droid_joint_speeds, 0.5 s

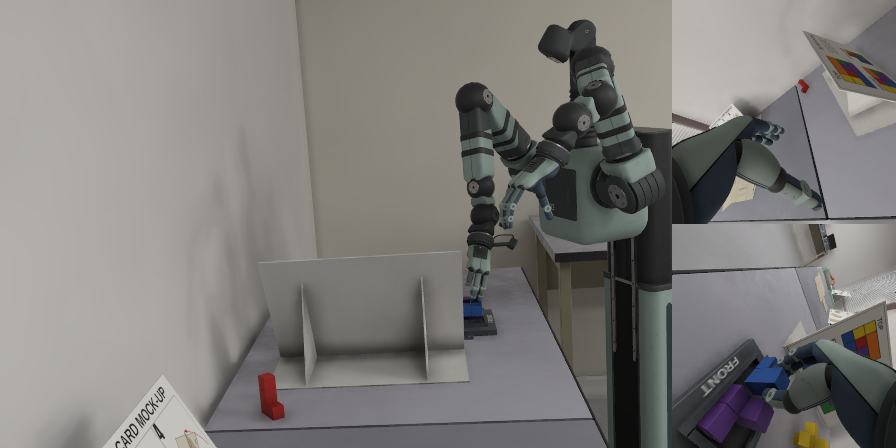R joints 140 -11 31 132 1 30 -44, 382 15 84, 24 -13 -96, 43 90 -1, 21, tips 13 21 104, 20 53 105, 5 54 105, -8 36 47. L joints 160 -2 -54 102 -50 -26 -9, 468 402 340, 0 -1 -100, -100 0 0, 81, tips 13 10 103, 18 -89 104, 3 -89 105, -11 -90 102. Torso joints 701. Base. Camera 1295 1764 655, -31 -93 -19, -94 33 -8

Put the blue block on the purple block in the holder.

[-0.19, 0.03, -0.02, -0.03, 0.05, 0.11, -0.09, 0.93, 0.000, 0.000, 0.000, 0.000, 0.000, 0.000, 0.000, 0.000, 0.000, 0.000, 0.000, 0.000, 0.00, 0.00, 0.00, 0.00, 0.00, 0.00, 0.00, 0.00, 0.000, 0.000, 0.000, 0.000, 0.000, 0.000, 0.000, 0.000, 0.000, 0.000, 0.000, 0.000, 0.000, 0.000, 0.000, 0.000]
